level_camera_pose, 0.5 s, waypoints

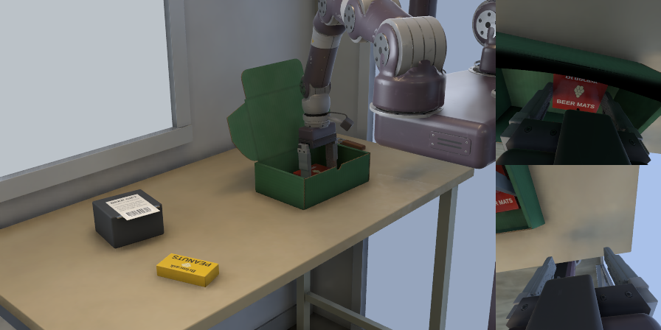R 411 498 1612, -2 100 2, 70 0 71, 94. L 169 613 1593, 5 100 -6, 72 1 69, 92. Base. Camera 1426, -1 35 94, 100 3 0
R603625653498600502570500571094 L542653648505600494572501569092 B500500500

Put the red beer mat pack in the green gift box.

R603625653498600502570500572094 L542656648505600495571500570094
